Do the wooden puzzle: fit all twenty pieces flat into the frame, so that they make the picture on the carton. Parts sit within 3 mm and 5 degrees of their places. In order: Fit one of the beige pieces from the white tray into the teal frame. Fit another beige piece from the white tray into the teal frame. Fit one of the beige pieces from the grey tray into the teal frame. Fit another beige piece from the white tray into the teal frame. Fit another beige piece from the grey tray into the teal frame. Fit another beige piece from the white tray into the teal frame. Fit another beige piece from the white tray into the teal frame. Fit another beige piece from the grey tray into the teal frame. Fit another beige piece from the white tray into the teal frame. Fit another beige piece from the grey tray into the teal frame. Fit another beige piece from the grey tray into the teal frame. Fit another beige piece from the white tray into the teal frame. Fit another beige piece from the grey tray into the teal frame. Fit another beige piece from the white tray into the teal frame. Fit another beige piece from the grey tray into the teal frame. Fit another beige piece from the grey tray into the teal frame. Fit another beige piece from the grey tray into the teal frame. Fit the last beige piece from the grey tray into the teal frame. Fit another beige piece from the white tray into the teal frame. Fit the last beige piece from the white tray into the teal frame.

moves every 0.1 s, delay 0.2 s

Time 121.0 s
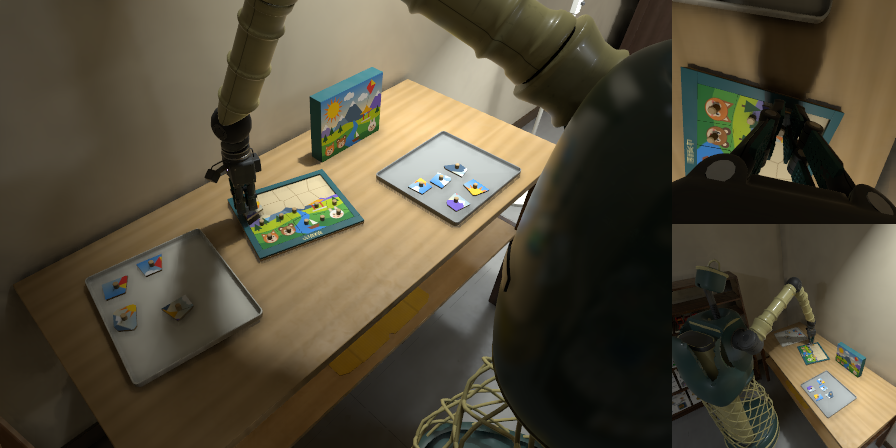C544 R442700474500600500454500589010e494538447

hold
hold
R500505499500499500500
R500511499500498500500
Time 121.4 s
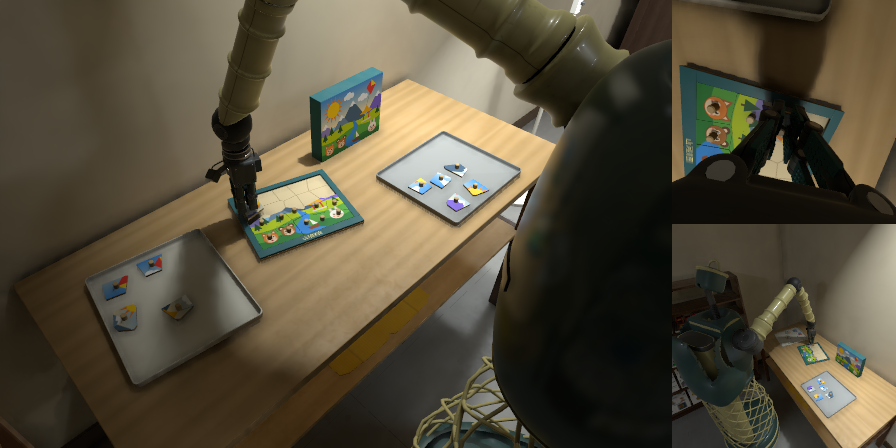C544 R443700475500600500454500589010e495538447

R501511500500498500500
R501508500
R500504499
R499503498
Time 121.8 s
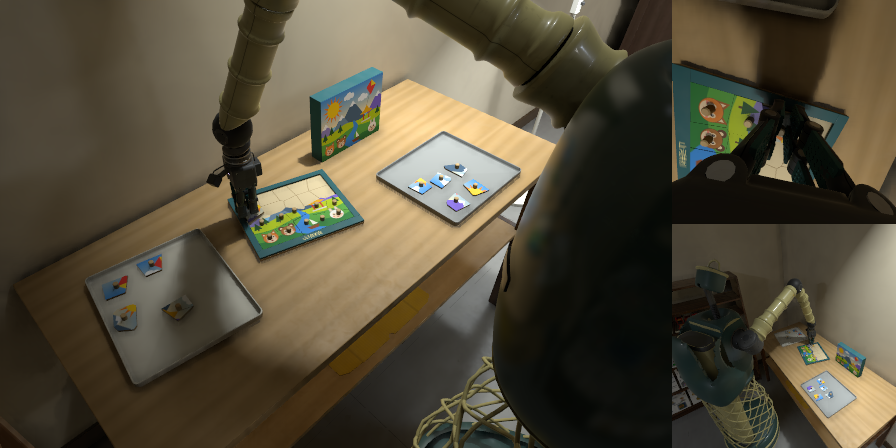C544 R443704475500600500452500588010e493541448

R499503498
R500503499
R500503500
hold
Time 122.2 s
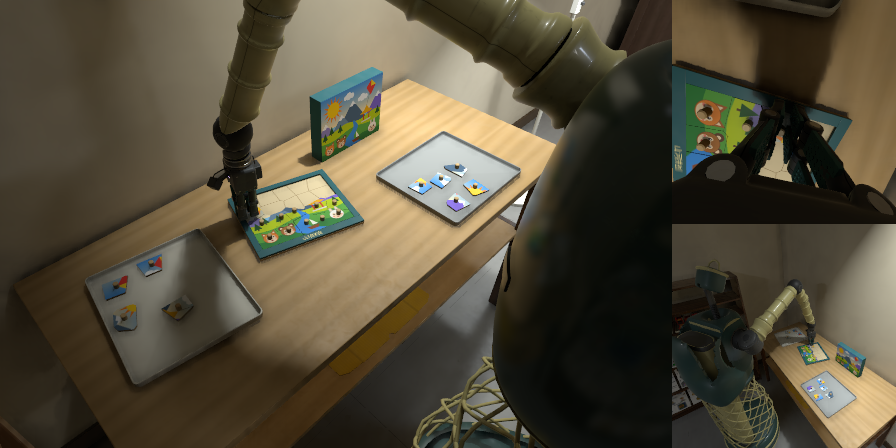C544 R442705474500600500452500588010e493542448

hold
R500503500500500500514
R500503500500500500512
hold
hold
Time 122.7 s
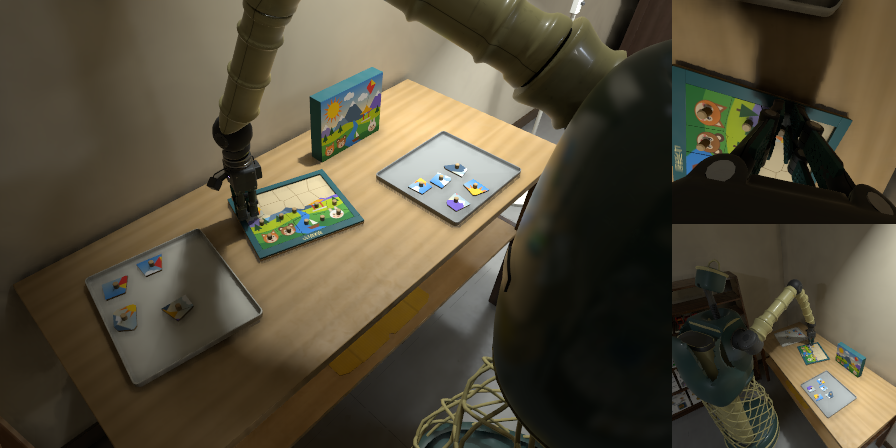C544 R442706474500600500452500588024e493542448

R500493498
R498484496
R491480488500504500500
R483483477500512500500
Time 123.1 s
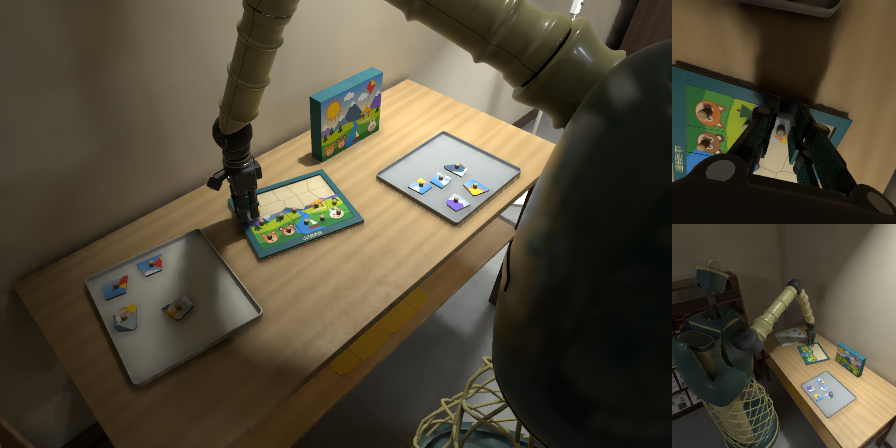C544 R442703474500600500452500588023e493540447

R474488465500522500500
R466490456500529500500
R463492451500532500500
R463493450500533500500
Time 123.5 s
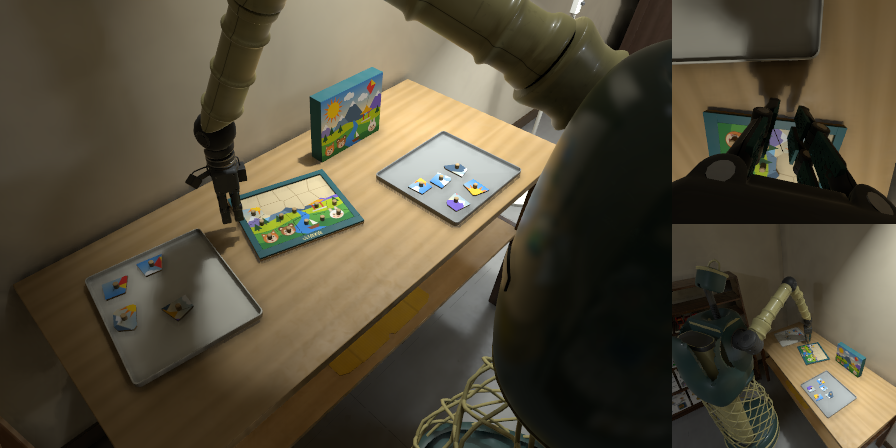C544 R431697460500600500480500598023e489538431

R463495451500533500500e483514436
R462497451500533500500
R462500450500533500500e489520451
R463502450500533500500e493518470
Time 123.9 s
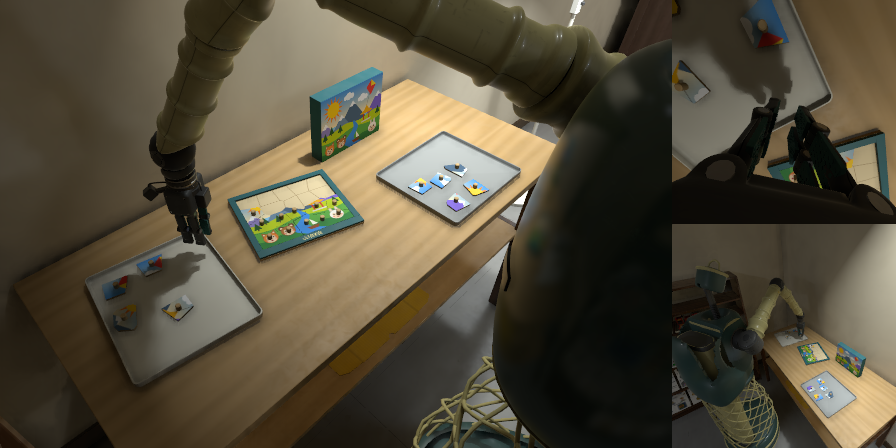C544 R415695438500600500530500595023e482543403

R463504452500533500500e494518483
R463506453500533501500e493520489
R465507454500532501500e493521492
R470508460500529501500e493522496
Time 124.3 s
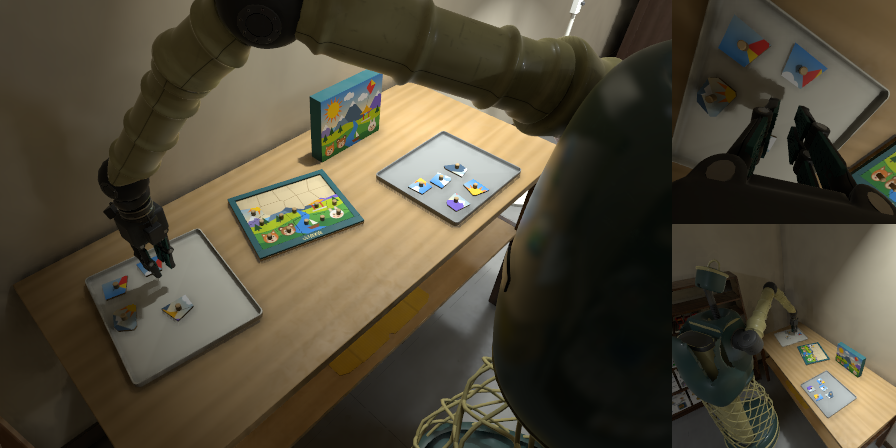C544 R399696417501600500572499569023e478552393

R476507469500523501500e494519500
R483507479500516501500e496515502
R490505488499509501500e497510504
R496504492499504500500e499505506
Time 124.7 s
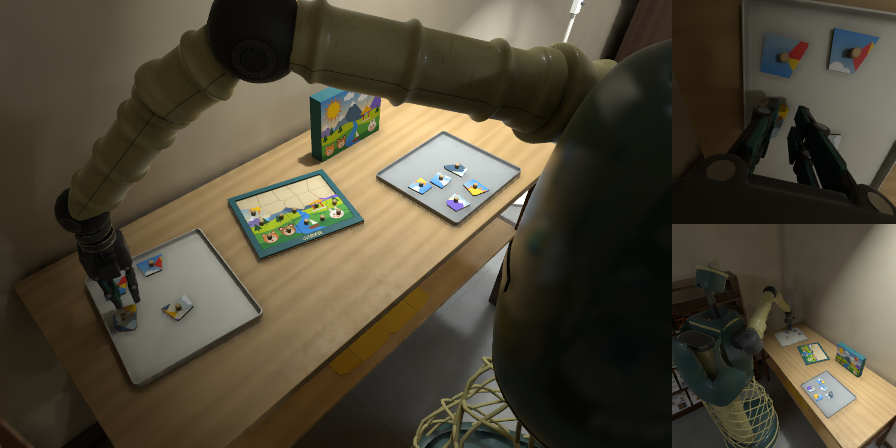C544 R388699402500600501592499540023e476561391

R498500497e499502504
Re500500503
R500500500
hold
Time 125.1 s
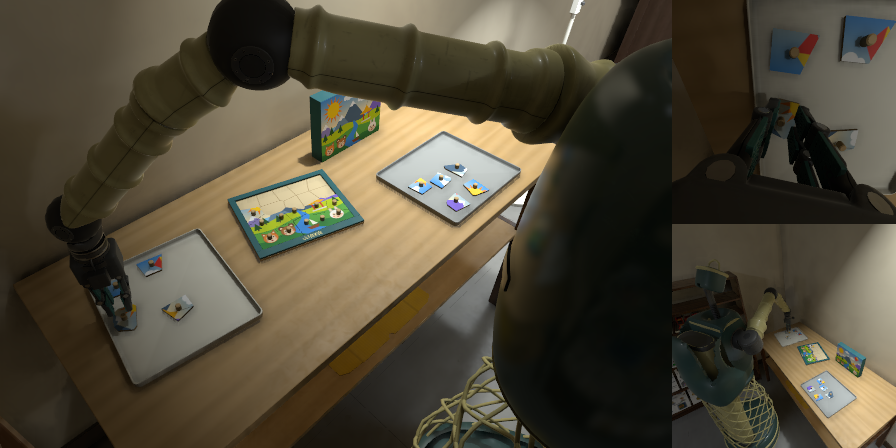C544 R387700400501600500593500537023e475562393

hold
R500506501
R500511501e498508507
R500513501e498509509
R499511501e498509508
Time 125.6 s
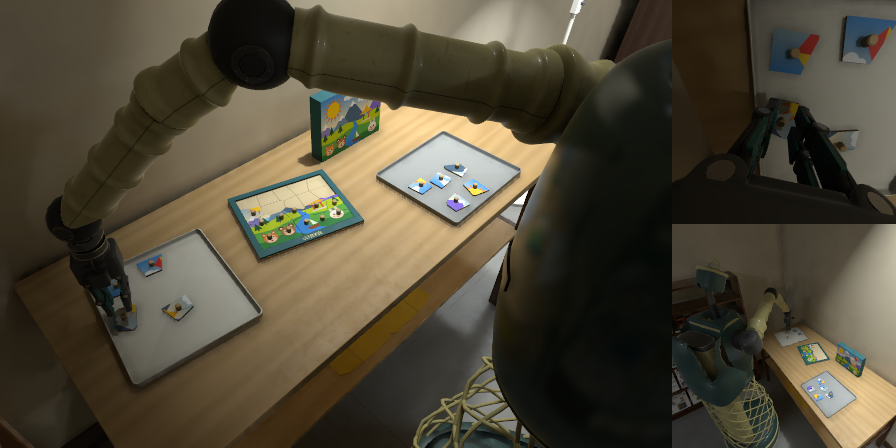C544 R387702401500600500593500537023e475564394

R500508499e500505505
R501504499
hold
R500501500
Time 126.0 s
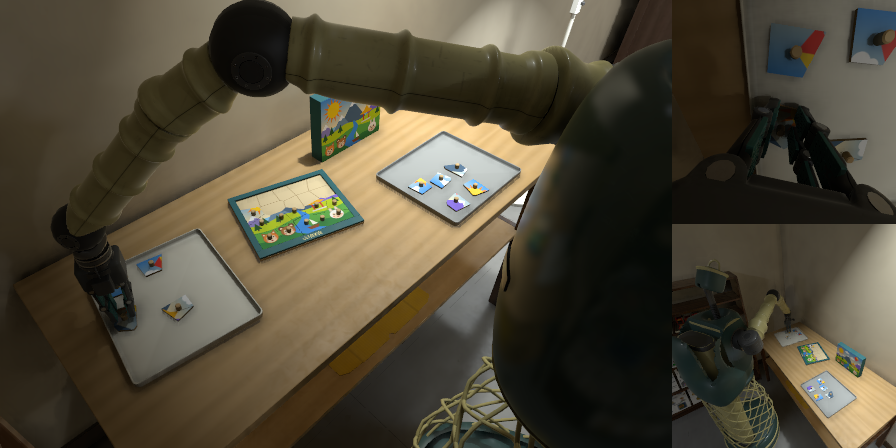C544 R387706401500600500593500537023e474567396

R500500500
hold
hold
hold
